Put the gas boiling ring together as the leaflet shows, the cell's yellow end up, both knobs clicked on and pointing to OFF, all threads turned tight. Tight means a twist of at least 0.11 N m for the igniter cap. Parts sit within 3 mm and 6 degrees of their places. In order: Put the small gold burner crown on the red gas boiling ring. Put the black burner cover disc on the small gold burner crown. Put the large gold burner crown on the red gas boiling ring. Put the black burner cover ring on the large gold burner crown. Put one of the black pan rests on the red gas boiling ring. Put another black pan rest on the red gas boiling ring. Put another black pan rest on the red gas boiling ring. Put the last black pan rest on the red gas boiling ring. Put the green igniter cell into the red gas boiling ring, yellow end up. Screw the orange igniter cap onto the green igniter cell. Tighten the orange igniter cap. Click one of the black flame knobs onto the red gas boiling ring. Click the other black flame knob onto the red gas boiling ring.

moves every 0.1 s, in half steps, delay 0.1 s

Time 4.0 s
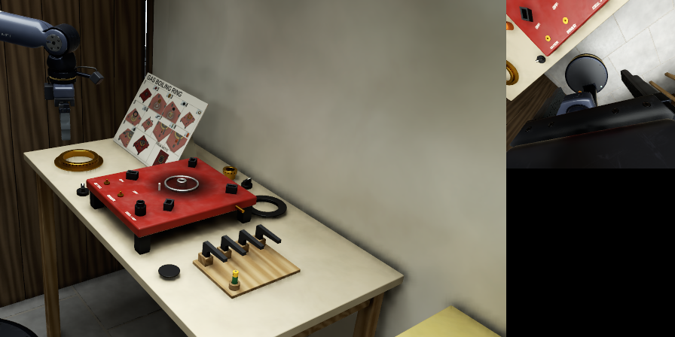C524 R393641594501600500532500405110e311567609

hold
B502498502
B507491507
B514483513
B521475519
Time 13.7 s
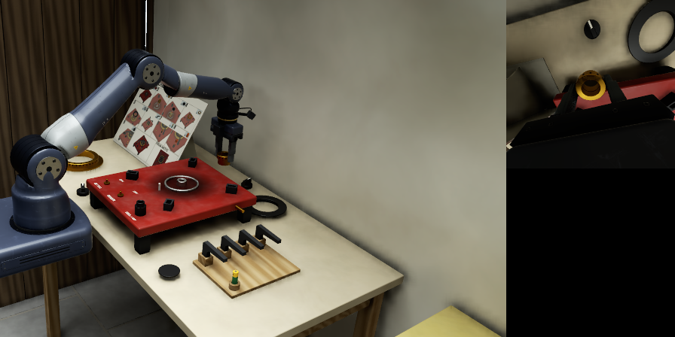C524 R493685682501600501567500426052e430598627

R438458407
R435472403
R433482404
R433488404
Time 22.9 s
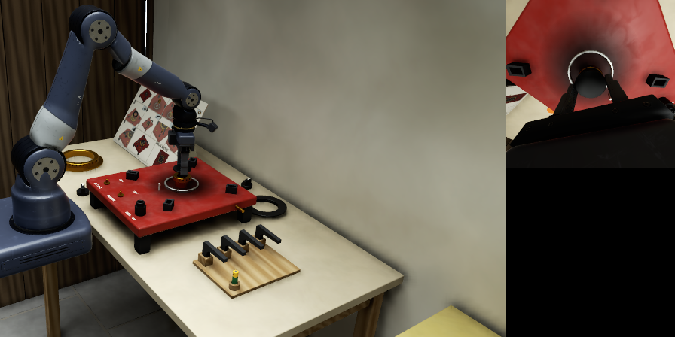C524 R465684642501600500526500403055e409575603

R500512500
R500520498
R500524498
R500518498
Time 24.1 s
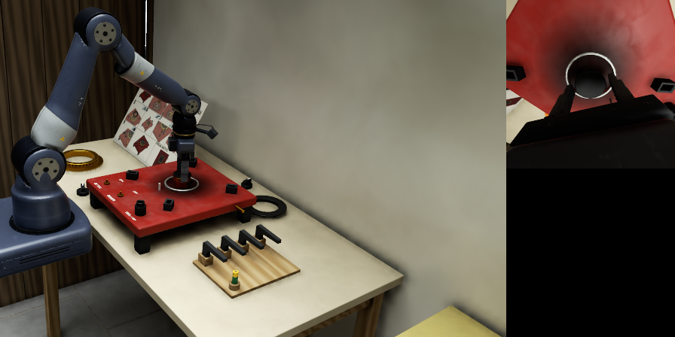C524 R465689642500600500526500403071e411576605

R468452523500486500500
R433460549500478500500
R408474568500470500500
R399490574500464500500
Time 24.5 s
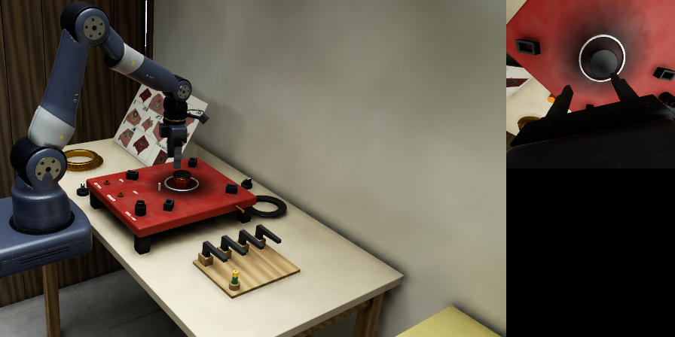C524 R455680650501600500538500408074e404574604

R397500575500462500500
R399502574502460502500
R399504574502458502500
R399504574500458502500
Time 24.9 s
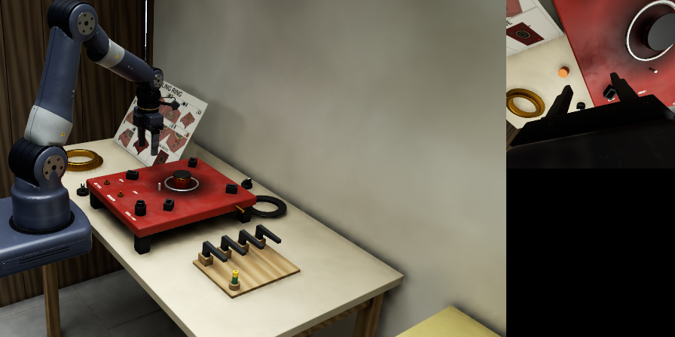C524 R433680667501600500564500423074e396572608

R399504574500456502500
R399504574500456502500
R397504575500456502500
R399504574502456502500
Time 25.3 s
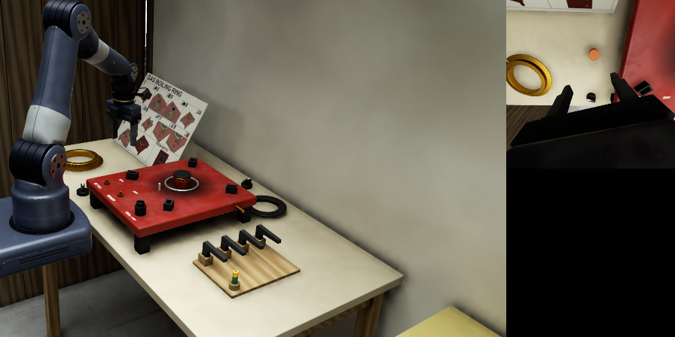C524 R407681686501600500587499451074e388575618

R399504574502456502500
R401504574500458500500
R401508574500460500500
R399514574502462502500
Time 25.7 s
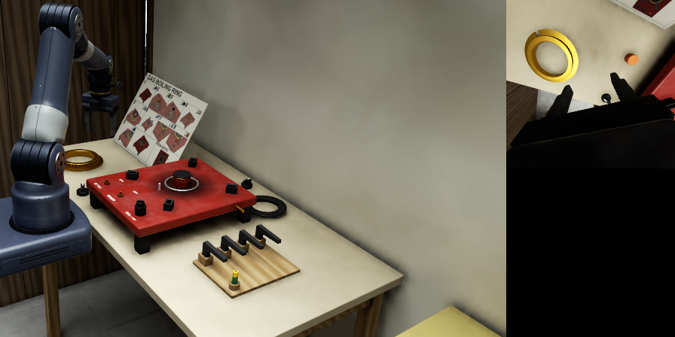C524 R385682703501600500598499481074e381580630

R404530569502464502500
R417552562500466502500
R438564546500474502500
R470564523502484502500
